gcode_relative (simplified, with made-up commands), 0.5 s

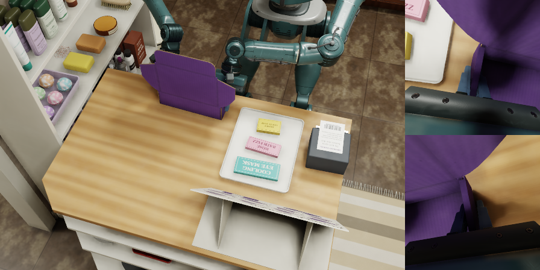R 513 -329 845, 50 -3 -86, -6 -100 0, 19. L 528 -105 846, 50 -3 -86, -5 -100 0, 9. Base. Camera 1457 164 2051, -54 -21 -82, -30 95 -4

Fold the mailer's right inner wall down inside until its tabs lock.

T1 G91 G1 X-0.5 Y0.2 Z3.7 A0.0 B0.0 C0.1 S17.7
T2 G91 G1 X0.0 Y0.0 Z0.0 A0.0 B0.0 C0.0 S0.0
